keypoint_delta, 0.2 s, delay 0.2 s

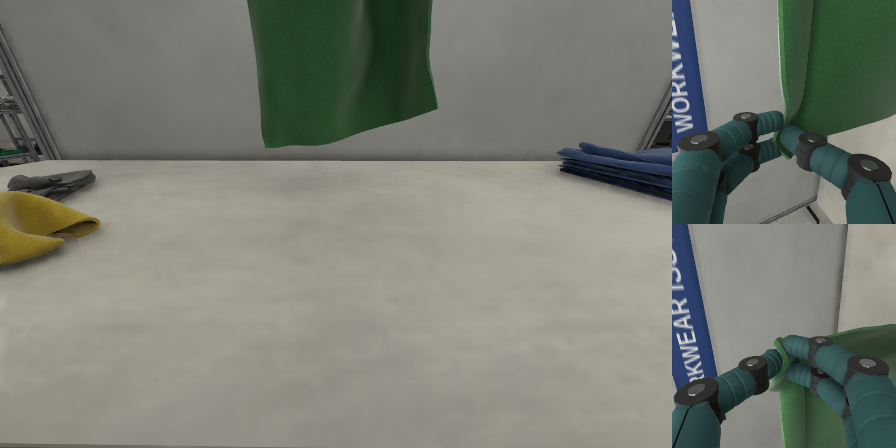R 115 -407 353, 2 48 88, 2 88 -48, 0, tips 0 -8 143, 12 7 144, -12 8 144. L -98 -402 352, 1 48 88, -1 88 -48, 0, tips 0 6 142, 12 -8 145, -12 -6 144. Base. Head 0 25. Camera 945, 0 42 91, 100 0 0

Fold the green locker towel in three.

R505519568499484506502485509t500524485i500482490m500481491 L497518570503486509503485506t500477485i500520490m500519490 B500500500 E500500
